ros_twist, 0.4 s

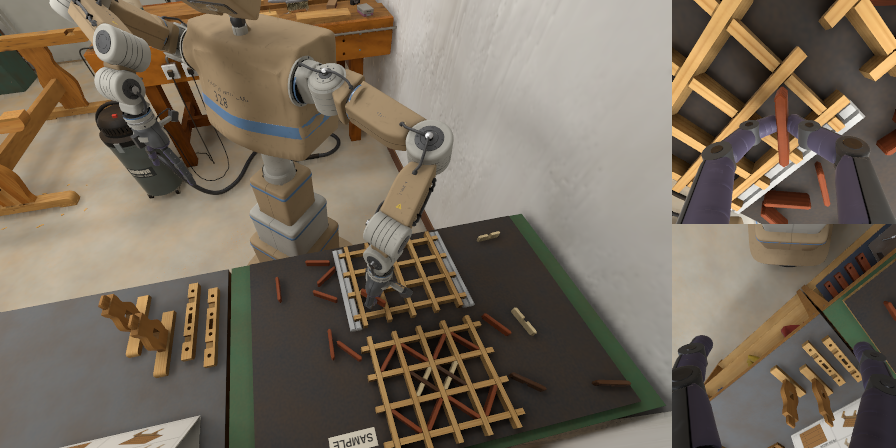R 345 -24 338, 0 0 -100, 0 100 0, 126, tips 0 -74 146, 0 74 147. L 268 572 79, 0 0 -100, 100 -1 0, 3, tips 0 9 145, 0 -11 146. Base. Camera 609 697 881, -50 -36 -79, -54 84 -4

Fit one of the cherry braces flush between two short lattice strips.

right_twist: {linear: {x: 0.000, y: 0.000, z: 0.000}, angular: {x: 0.00, y: 0.00, z: 0.00}}
right_gripper: {position: 0.126}
right_thumb: {thumb_x: 0.000, thumb_y: 0.000, thumb_z: 0.000}
right_index: {index_x: 0.000, index_y: 0.000, index_z: 0.000}
left_twist: {linear: {x: -0.001, y: -0.003, z: -0.015}, angular: {x: 0.28, y: 0.00, z: 0.02}}
left_gripper: {position: 0.000}
left_thumb: {thumb_x: 0.000, thumb_y: 0.000, thumb_z: 0.000}
left_index: {index_x: 0.000, index_y: 0.000, index_z: 0.000}
cmd_vel: {linear: {x: 0.000, y: 0.000}, angular: {z: 0.000}}
